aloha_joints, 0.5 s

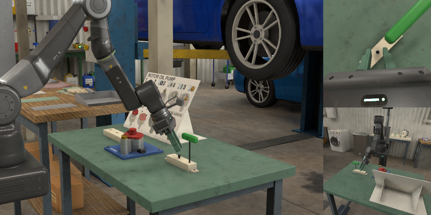R joints -3 54 94 -63 21 -79, 658 -68 866, 36 -30 -88, -64 -77 0, 26. Torso joints 494. Base. Camera -172 -1338 1298, 51 84 -19, 86 -52 -1
[-0.058, 0.946, 1.643, -1.092, 0.373, -1.387, 0.23, 0.494, 0.000, 0.000, 0.000]

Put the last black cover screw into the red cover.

[-0.038, 0.995, 1.656, -1.273, 0.343, -1.215, 0.23, 0.494, 0.000, 0.000, 0.000]
